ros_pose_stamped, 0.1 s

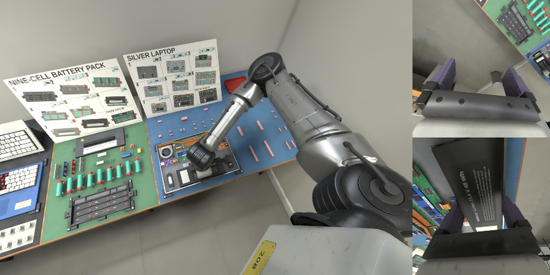R 346 -179 34, 1 0 -100, -86 50 -1, 78. L 512 403 416, 0 0 -100, 0 -100 0, 94. Base. Head -48 62. Camera 203 -48 694, 31 -35 -88, -74 -67 0
right_pose: {position: {x: 0.3459, y: -0.1786, z: 0.0342}, orientation: {x: -0.499, y: 0.867, z: -0.004, w: 0.006}}
right_gripper: {position: 0.0775}
left_pose: {position: {x: 0.5116, y: 0.4028, z: 0.4163}, orientation: {x: 1.000, y: 0.000, z: 0.000, w: 0.000}}
left_gripper: {position: 0.0940}
base: {forward: 0.0000, left: 0.0000, turn_left: 0.000}
head: {pan: -0.838, tilt: 1.081}

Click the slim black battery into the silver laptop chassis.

right_pose: {position: {x: 0.3458, y: -0.1785, z: 0.0412}, orientation: {x: -0.499, y: 0.867, z: -0.004, w: 0.007}}
right_gripper: {position: 0.0885}
left_pose: {position: {x: 0.5116, y: 0.4029, z: 0.4161}, orientation: {x: 1.000, y: 0.000, z: 0.000, w: 0.001}}
head: {pan: -0.837, tilt: 1.081}
